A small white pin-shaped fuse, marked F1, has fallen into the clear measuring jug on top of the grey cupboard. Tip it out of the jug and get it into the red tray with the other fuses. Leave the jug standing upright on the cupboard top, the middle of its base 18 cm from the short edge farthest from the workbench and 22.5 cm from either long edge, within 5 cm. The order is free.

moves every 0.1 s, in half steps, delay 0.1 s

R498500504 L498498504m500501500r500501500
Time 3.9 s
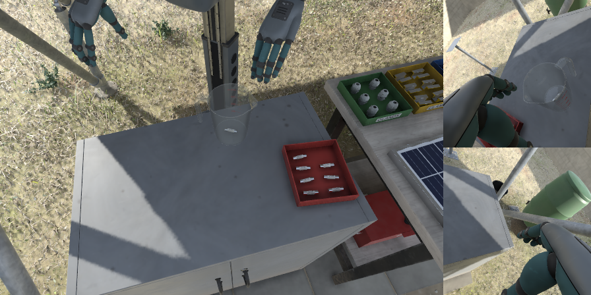C558 R423600385500600500449500414096t515488623i521606624m504606625r487607622l472604602e381559447 L522604374500600500551500586096t515512623i521394624m504394625r487393622l472396602e575572445

L494500502498504500500t500494501i500506501m500506500r500506500l500504502
L488502503496510502500t500489501i500511501m500512500r500512500l500509504
L478508504492518503500t500488501i500512501m500512500r500512500
R500498502 L466518505490526503500t500487500i500512500m500512500r500512500
L462528503490532505500t500488500i500511500m500512500r500512500l501505503
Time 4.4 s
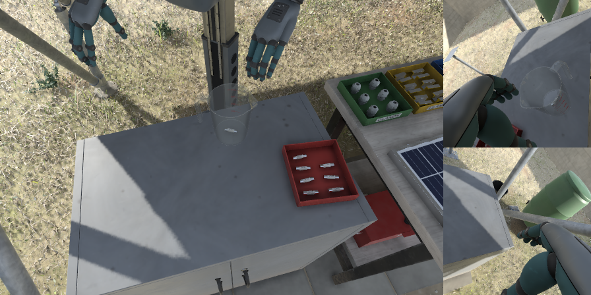C558 R423600385500600500449500414096t515488623i521606624m504606625r487607622l472604602e381559447 L518606374498600496559504580079t515500624i521407626m504406625r488406622l472404606e575573445

L462536503488534505500t500488500i500511500m500512500r500512500l501510503
L466538503488532505500t500499500i500501500m500503500r500506500l501510503
L474536504488530505500t500490500i500504500m500502500r500504500l500509501
L484528503490524505500t500499500m500503500r500502500l500503500
L492518505494518504500t500497500i500504500m500505500r500504500l500504500
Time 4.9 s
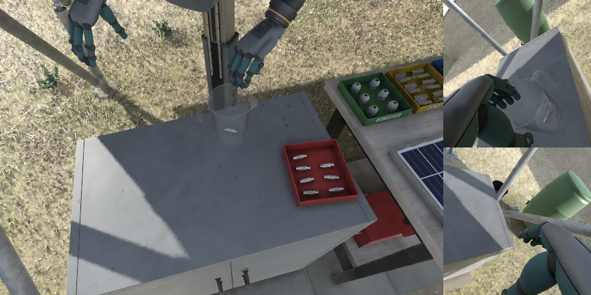C558 R423600385500600500449500414096t515488623i521606624m504606625r487607622l472604602e381559447 L509616374491599487581515557052t515486625i521419626m504418625r488419622l473417609e575577443

L496508504496510502500t500498500m500501500
Lt501482497i500509499m500503499
L500500504t500499500i500502500m500502500
Lt500493499i500505499m500505499
Lt499508501i500497500m500501500
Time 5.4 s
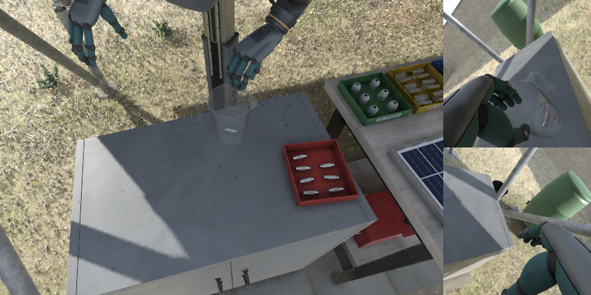C558 R423600385500600500449500414096t515488623i521606624m504606625r487607622l472604602e381559447 L508618374489598486583517553040t515479624i521424625m504423625r488422622l473419609e575577443

Li500498500m500499500
hold
L500498506
hold
L498498504
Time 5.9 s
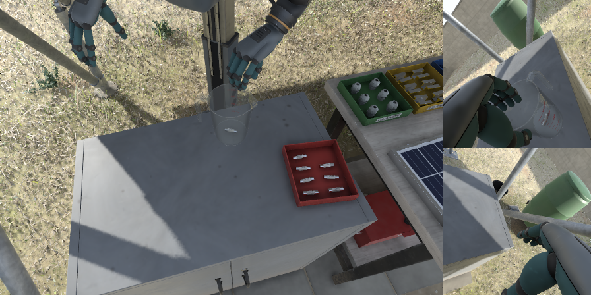C558 R423600385500600500449500414096t515488623i521606624m504606625r487607622l472604602e381559447 L509618374489598486583517553047t515484624i521423625m504422625r488422622l473419609e575577444

hold
hold
L498516504t500496500i500503500m500503500r500503500l500502500
L496534504t500495500i500505500m500504500r500505500l500504500
L494550504t500495500m500504500r500505500
L494562502t500495500i500505500m500504500r500505500l500504500e501506488
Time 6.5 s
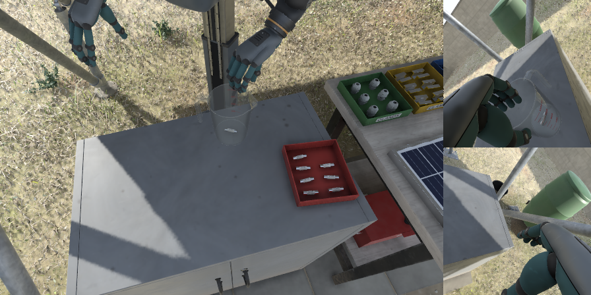C558 R423600385500600500449500414096t515488623i521606624m504606625r487607622l472604602e381559447 L508623374489598486583517553040t515480624i521426625m504425625r488425622l473422609e575577443

L496566502t500496500i500504500m500504500r500505500l500504500
L496562500t500496500i500504500m500504500r500505500l500504500
L498550502t500496500i500504500m500504500r500505500l500504500
L498534502t500496500i500504500m500504500r500505500l500504500
L498518502t500496500i500504500m500504500r500505500l500504500
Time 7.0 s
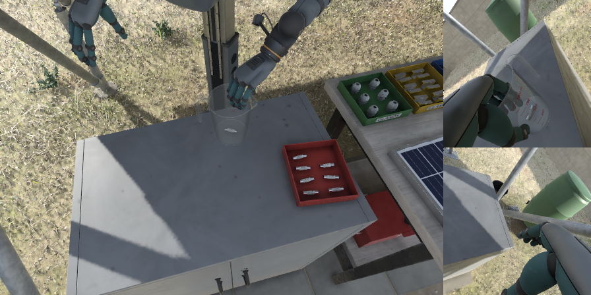C558 R423600385500600500449500414096t515488623i521606624m504606625r487607622l472604602e381559447 L507639374489598486583517553027t515474624i521433625m504431625r488433622l473428609e575577439

Lt500495500i500504500m500504500r500505500l500505500
Lt500495500i500505500m500504500r500505500l500505500
Lt500495500i500505500m500504500r500505500l500505500
Lt500495500i500505500m500504500r500505500l500506500
Lt500495500i500505500m500504500r500505500l500506500
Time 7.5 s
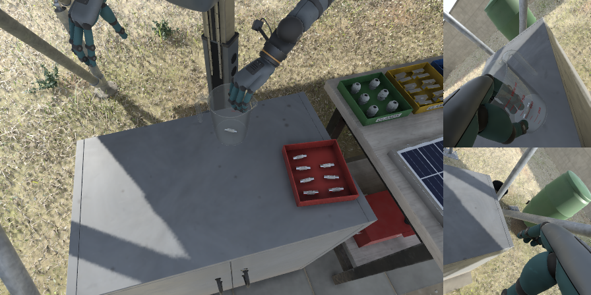C558 R423600385500600500449500414096t515488623i521606624m504606625r487607622l472604602e381559447 L507641374489598486583517553014t515467625i521439625m504437625r488441622l472436609e575577439

Lt500495500i500505500m500504500r500505500l500506500
L500498504500502500500t500495500i500502500m500504500r500505500l500506500
Lt500499500i500499500m500504501r500504500l500506500
L500496502m500504500
L498484502t500501499m500505500
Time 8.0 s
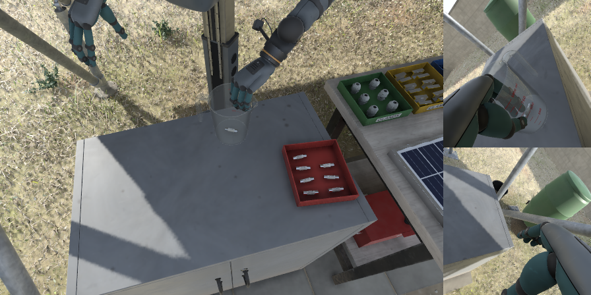C558 R423600385500600500449500414096t515488623i521606624m504606625r487607622l472604602e381559447 L507640374489598486584517552006t515463625i521441626m504444626r488448622l472445610e575577439

L498468502t500497499i500502499m500501499
L498454504t501486496i500507498m500502499l501502499
L498446504t502479493i499511496m500503498
L500452502t502475489i499515494m500505497
L500464502t502474488i499517493m500505497r500501499
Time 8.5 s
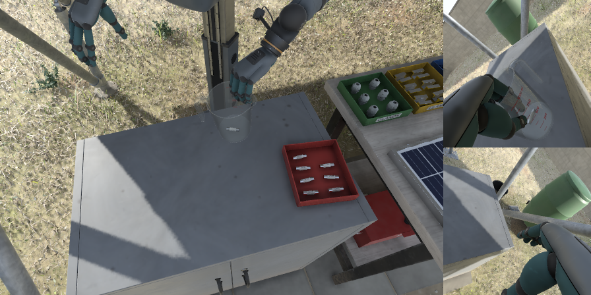C558 R423600385500600500449500414096t515488623i521606624m504606625r487607622l472604602e381559447 L507631374489598486584516552001t516460624i521442626m504448624r488449622l473447609e575577441

L498480502t501473486i499519492m500505497r501506497l499502499
Lt500472485i499520491m501506497
Lt498473486
Lt497474486m501506497
L500500504t496474486i502520491r500502499
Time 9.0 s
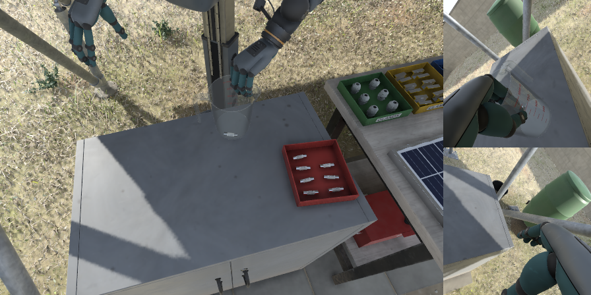C558 R423600385500600500449500414096t515488623i521606624m504606625r487607622l472604602e381559447 L507627374489599487584516552000t520456623i517444625m505449623r488452620l473449608e575577442

L500510504496500500500
L498520506494500500500e500506502
L499524508494500500500t491473486i496516493e500504504
L499526508494500500500t489472485m500504498l500501500e500502502
L500526506496500500500t489472485i495517492l501501500e500502498
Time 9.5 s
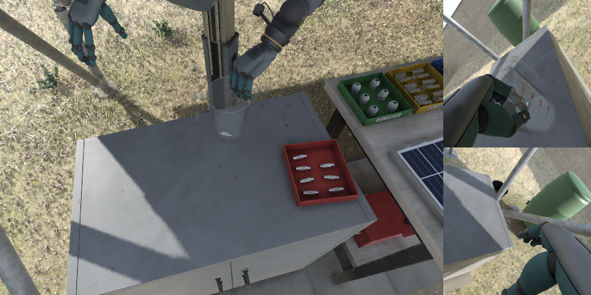C558 R423600385500600500449500414096t515488623i521606624m504606625r487607622l472604602e381559447 L507632374489598483584518551000t523456623i523444625m505450623r487451621l473448608e575577443

L498520504496500500500t489474486i498519491l500500501e500504496
L498510504e500502496
L498502506498500500500i503521490l499500500
hold
Lt491475486r500501500
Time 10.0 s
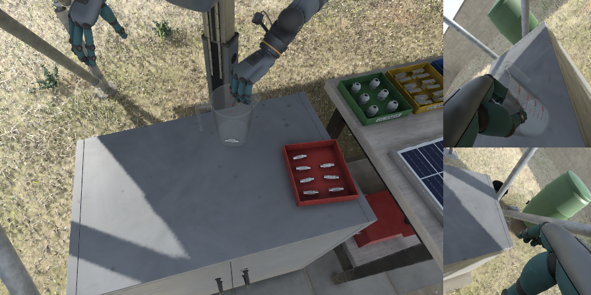C558 R423600385500600500449500414096t515488623i521606624m504606625r487607622l472604602e381559447 L507636375489598481584519551000t520456623i519444625m505449623r488452620l473448609e575577443

Lt496481491i500515493m500504498
L500502502t496493497i499505498m500502499r500501499
L500504502500498500500t499500500i499499500m500499500r500501499
L498506502502490500500t499501500i500499500r500499499l500499500
L496510502504484500500t499502500i500498500m500498500r500498500l500498500
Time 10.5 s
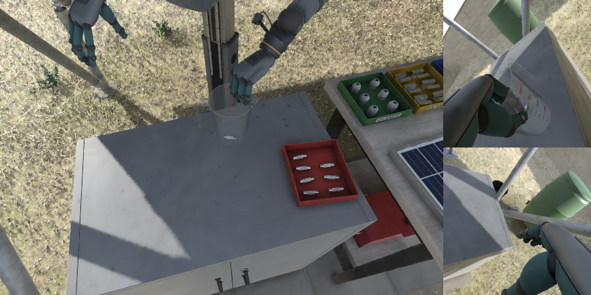C558 R423600385500600500449500414096t515488623i521606624m504606625r487607622l472604602e381559447 L507636375489598481583519552000t521457623i519442625m505448624r487450621l473448609e575577443

L494514502506480500500t499502500i500498500m500498500r500498500l500498500
L494516502506478502500t498506500i500494500m500493500r499492501l500492500
L494514502504478502500t496514500i501490500m500488501r499482501l500485500
L494512504502480500500t496515500i501493500m500489501r501486500l500487500
L494506504502488500500t497509501i501497500m500493501l500490500
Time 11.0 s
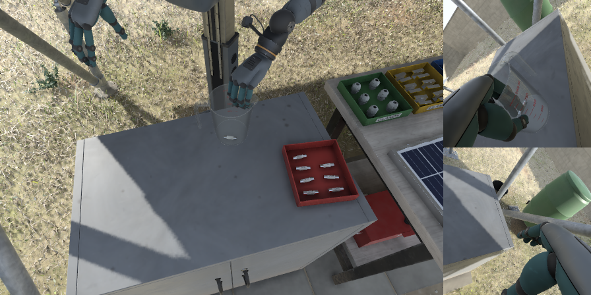C558 R423600385500600500449500414096t515488623i521606624m504606625r487607622l472604602e381559447 L506640375492598484571517568017t518468623i520434625m505438624r486437622l473436609e575580441

Li501500500m500497501r501498500l500497500
hold
hold
L500498502
Lt499496500i500502500m499503500r500502500l500503500
Lt499494500i500504500m499505500r500505500l500505500
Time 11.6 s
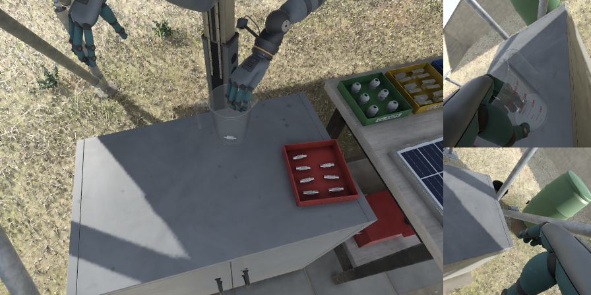C558 R423600385500600500449500414096t515488623i521606624m504606625r487607622l472604602e381559447 L505641375493599484569516571025t515473624i521433625m504434625r488433621l473431609e575581441

Li500504500m500505500l500505500
Lt500495500i500505500m500505500r500505500l500505500
Lt500496500i500505500m500505500r500505500l500505500
Lt500496500i500505500m500505500r500505500l500505500
Lt500496500i500505500m500506500r500505500l500505500
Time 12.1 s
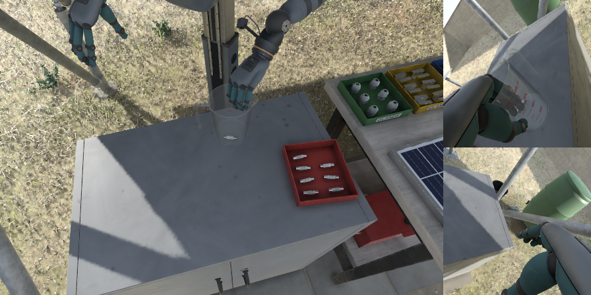C558 R423600385500600500449500414096t515488623i521606624m504606625r487607622l472604602e381559447 L505641375493599484569516571009t515465624i521441625m504442626r488441622l473439609e575581441

Lt500495500i500505500m500506500r500505500l500505500
Lt500495500i500501500m500506500r500505500l500505500
Lt500498500i500501500m500502500r500505500l500505500
Lt501487495i500508497m500502498r500506500l500501500
Lt503477489i499514494m501505496r500504500l500501500
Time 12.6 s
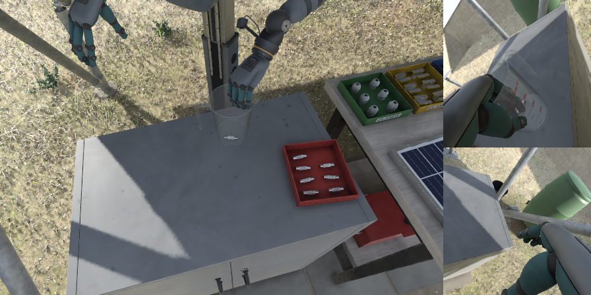C558 R423600385500600500449500414096t515488623i521606624m504606625r487607622l472604602e381559447 L505640375493599484569516570001t515462625i521443626m504448625r487448622l473445609e575581441

Lt502476489i499515494l500501500
Li499515494m501505498r501504498
L498496502m500505498r501505498l500502499
L500484502
L500468502t501477490r501504498
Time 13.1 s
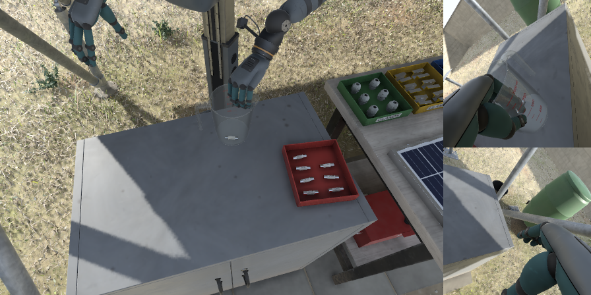C558 R423600385500600500449500414096t515488623i521606624m504606625r487607622l472604602e381559447 L505640375493599484569516570000t516460624i521444625m504450624r488450622l473446609e575581441

L498452504
L498444504t501475489i499516494e503498508
L500452502t501472487i498518493
L500464500t502469484i498519491m500506497
L500482500t502468483i499520490l501501500
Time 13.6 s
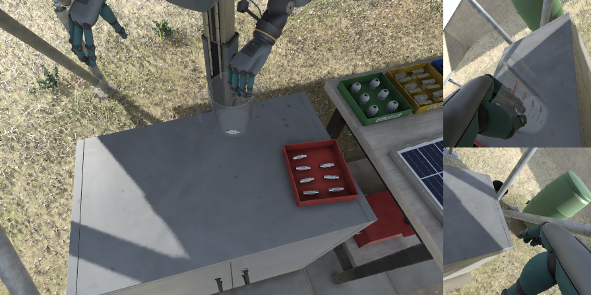C558 R423600385500600500449500414096t515488623i521606624m504606625r487607622l472604602e381559447 L505627374493599485569516570000t516459624i517445625m504450624r488451621l473446609e575579443

L500494502i502519491l500501500
Lt502470484
Lt501470484r500504498
hold
hold
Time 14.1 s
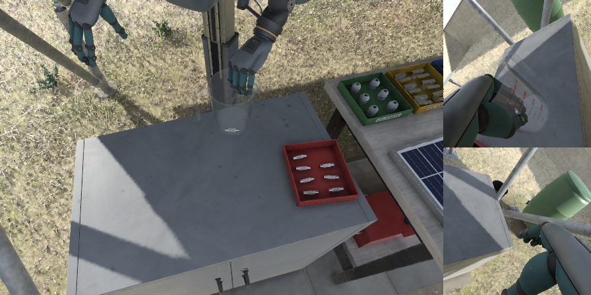C558 R423600385500600500449500414096t515488623i521606624m504606625r487607622l472604602e381559447 L505627374493599485569516571000t519459624i522445625m503451624r487451621l474446609e575579443

L508498501502506500500t498469484
L520496498504514498500
L534494493506522498500
L541494491508528497500t497469483r501505498
L543492487508534495500
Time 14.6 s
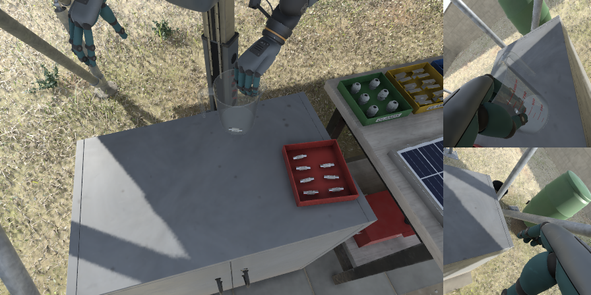C558 R423600385500600500449500414096t515488623i521606624m504606625r487607622l472604602e381559447 L512626373493599491579511560000t519459624i522445625m503451624r487451621l474446609e575578443

L543490485510536493500t496470484
L545490483510536493500
R498500504 L545490481508534493500
L545488479507534491500
L544486477507534489500t495470484l500502499
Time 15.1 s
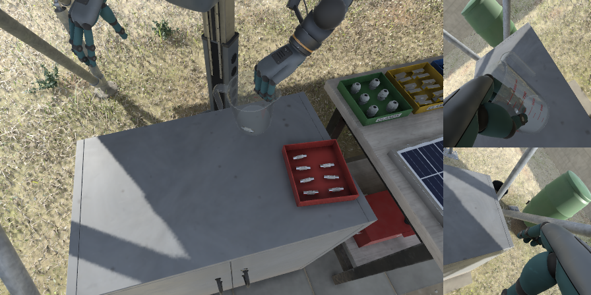C558 R423600385500600500449500414096t515488623i521606624m504606625r487607622l472604602e381559447 L525624367498600502595501531000t518459624i522445625m503451624r487451622l474446609e574579432

L542484475507534489500
L540484473507534489500
L540482471505534488500
L540480469503534486500t494470484r501506497l500501500
L538480469503534486500
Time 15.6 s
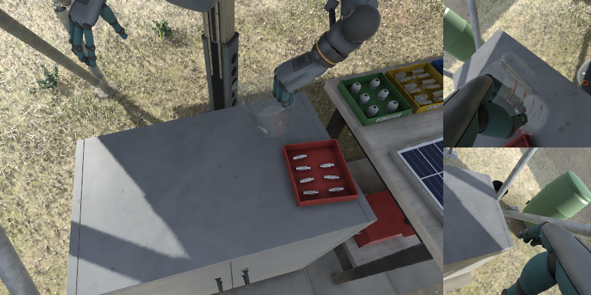C558 R423600385500600500449500414096t515488623i521606624m504606625r487607622l472604602e381559447 L537620359511599506599490498000t518459624i522445625m503451624r487451622l474447609e569578415

L536482467503534486500
L533482465503532486500
L532484468501532486500t493470484m501505498r502506497
L524488472501528486500
Re504502496 L520490476501524486500e461486457
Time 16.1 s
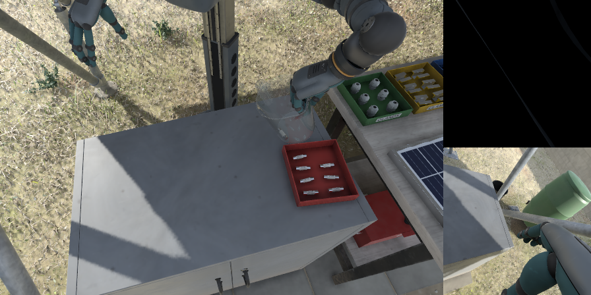C558 R423600385500600500449500414096t515488623i521606624m504606625r487607622l472604602e381559447 L547616349524597504592478468000t518459624i522445625m504451625r488451622l474447609e559578399

L518492477499524488500e461474465
L520492474497528486500e459468465
L522494470497532484500t492470484e451470462
L522496468497532484500e445478460
L520500468495532484500e447482462
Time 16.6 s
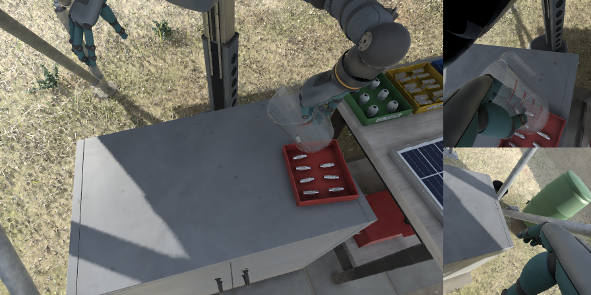C558 R423600385500600500449500414096t515488623i521606624m504606625r487607622l472604602e381559447 L553614340537593494577466445000t518459624i522445625m504451625r488451622l474447609e547571389

L516504471495534484500
L514504473493534484500
L512506475493532483500t491470484
L512506477493532483500
L508506479491532485500
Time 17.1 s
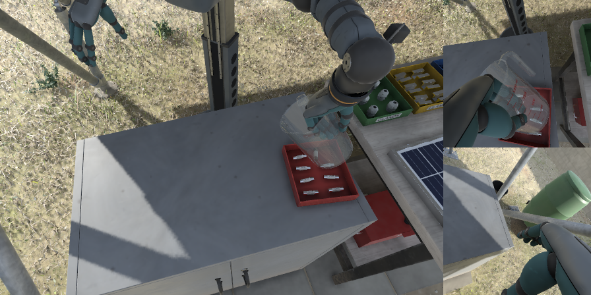C558 R423600385500600500449500414096t515488623i521606624m504606625r487607622l472604602e381559447 L558616330546585476550452428000t517460624i522445625m504451625r488451622l474447609e540569385

L507506481491532487500
L507504483489532487500
L505502486487530485500
L503498488487530485500
L503496488487530487500
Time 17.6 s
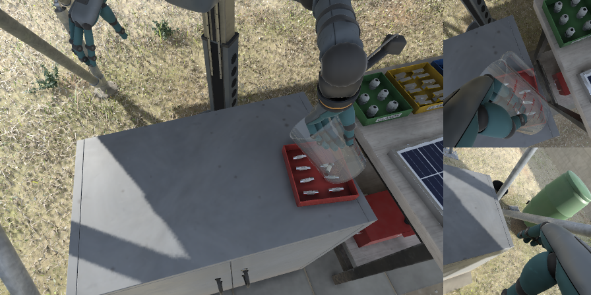C558 R423600385500600500449500414096t515488623i521606624m504606625r487607622l472604602e381559447 L560617323547575453519439423000t517460624i522445625m504451625r488451622l474447609e546570389

L501496492487530489500
L502494494485530489500
L502494496483530489500
L500494500483530489500
L498496504481530489500
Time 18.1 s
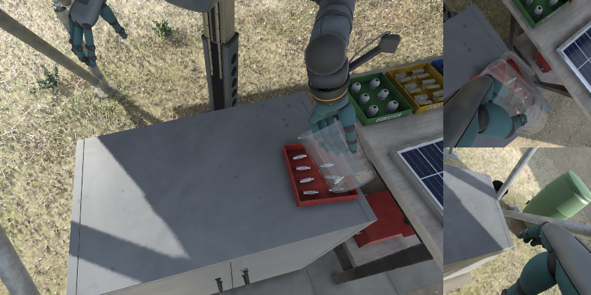C558 R423600385500600500449500414096t515488623i521606624m504606625r487607622l472604602e381559447 L561616319537561430490428432000t517460624i522445625m504451625r488451622l474447609e556574396

L498498504481530489500
L501504508479528492500
L501508510477526492500
L499514514477526494500
L497520518475526494500
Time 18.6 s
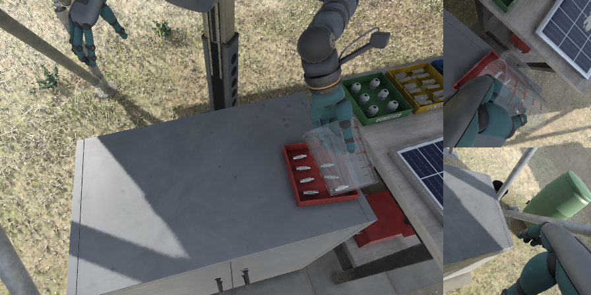C558 R423600385500600500449500414096t515488623i521606624m504606625r487607622l472604602e381559447 L560617319520542412468418453000t517460624i522445625m504451625r488451622l474447609e566581409

L498524522475522494500
L496524522476518496500
L496520520480512498500
L497514516486508497500
hold
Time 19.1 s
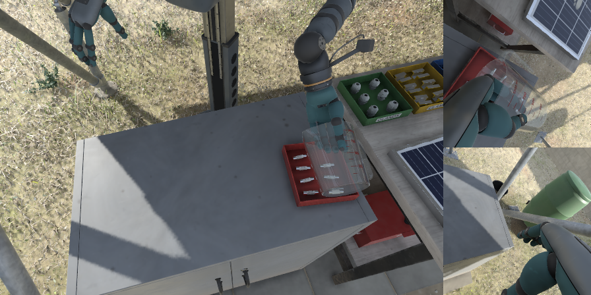C558 R423600385500600500449500414096t515488623i521606624m504606625r487607622l472604602e381559447 L559623324508523403459412476000t517460624i522445625m504451625r488451622l474447609e571587422

L498500504498500500500
hold
hold
hold
hold
L500496504
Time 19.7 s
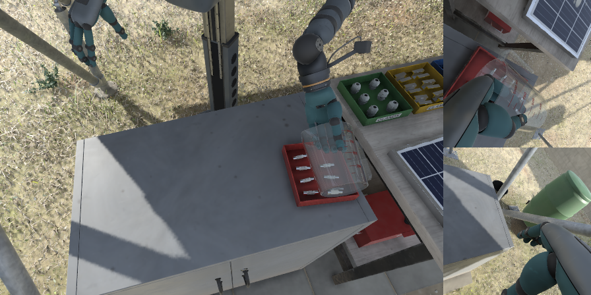C558 R423600385500600500449500414096t515488623i521606624m504606625r487607622l472604602e381559447 L559623324508522403459412477000t517460624i522445625m504451625r488451622l474447609e571587422

hold
L498496504
hold
hold
L500498504498500500500
L501506508492500499500m501504497r501507496l500502499
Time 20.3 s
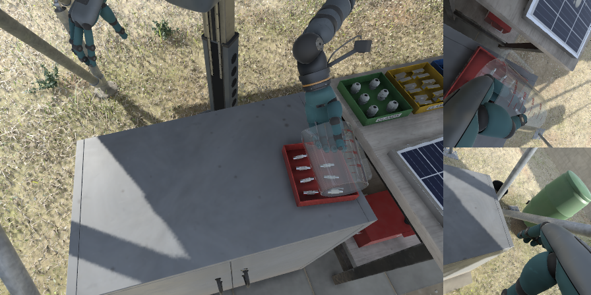C558 R423600385500600500449500414096t515488623i521606624m504606625r487607622l472604602e381559447 L559623324508521403459412477000t517460624i522445625m504451625r488451622l474447609e572587423

L499516516486498497500
L498522522482498497500
L496524526480498500500e504514522
L494522531480500500500t491470484m500503499e504518528
L494516531480500498500e504510524
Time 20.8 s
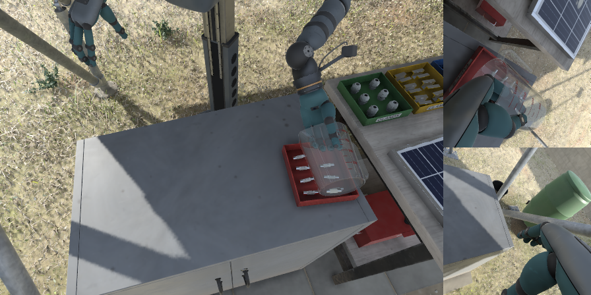C558 R423600385500600500449500414096t515488623i521606624m504606625r487607622l472604602e381559447 L558628329509505401458410492000t517460624i522445625m504450624r488451621l475448608e573591429

L496508530478500496500e503500518
L496502528476500496500e503494512
L498498526476500498500e503492510
L498496526476500498500e503496510
L498496522478500498500e502498506
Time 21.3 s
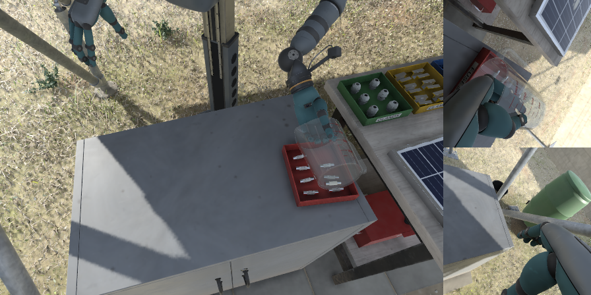C558 R423600385500600500449500414096t515488623i521606624m504606625r487607622l472604602e381559447 L558629336509483402456411511000t517460624i522445625m504450625r487451621l475448608e574590434

L497496516484500497500e500500498
L497496510492500499500e500498496
hold
hold
Lm501504498l499500500
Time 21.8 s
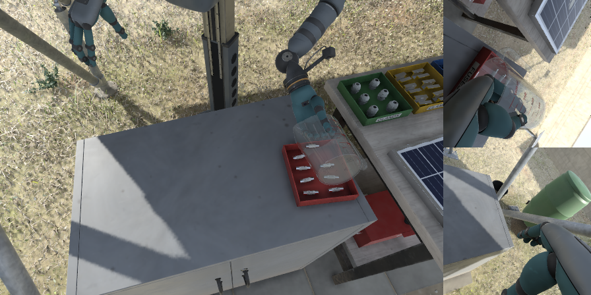C558 R423600385500600500449500414096t515488623i521606624m504606625r487607622l472604602e381559447 L557628338509476403455412518000t517460624i522445625m504450625r487451621l475448608e574590434

hold
hold
L501492492e499488482
L504486478t491469483m500503499e498480470
L503488466498500500500e495480460
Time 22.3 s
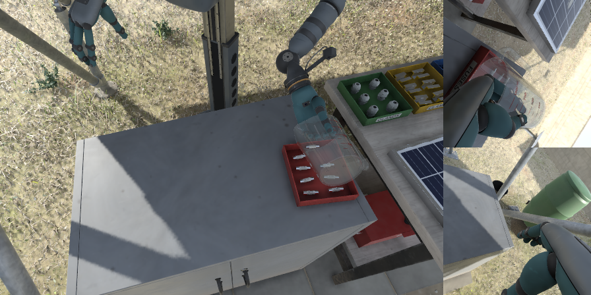C558 R423600385500600500449500414096t515488623i521606624m504606625r487607622l472604602e381559447 L558627336509476403455413518000t517460624i522445625m505450625r487451621l474448608e574588431

L503490462
L502480470502498500500
L499466484506492500500
L494470498514484503500
L488480503520476504500
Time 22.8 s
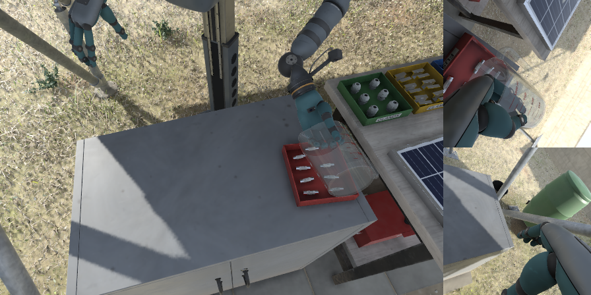C558 R423600385500600500449500414096t515488623i521606624m504606625r487607622l472604602e381559447 L558622328515481403455411510000t517460624i522445625m505450625r487451621l474448608e572585425

L484486505523472506500
L480488505523472506500
L476488506523472508500
L473488508523472510500
L469488508523472510500
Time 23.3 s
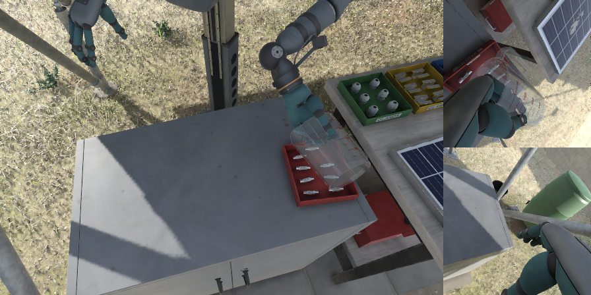C558 R423600385500600500449500414096t515488623i521606624m504606625r487607622l472604602e381559447 L553620330541505409463410478000t517460624i522445625m505450625r487451621l474448608e567582410

L467488509521472510500
L463488509519472513500
L461488509519472515500
L459486509519472517500
L457486509519472517500
